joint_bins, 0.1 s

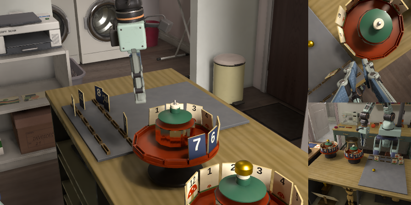R joints 31 26 6 107 -4 43 0, 470 -213 193, 7 -3 -100, -39 -92 0, 16. Torso joints 400. Base. Camera 119 -1088 582, 37 84 -40, 91 -42 -3

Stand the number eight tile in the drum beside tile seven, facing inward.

116 126 126 133 127 125 148 30 128 128 128 128
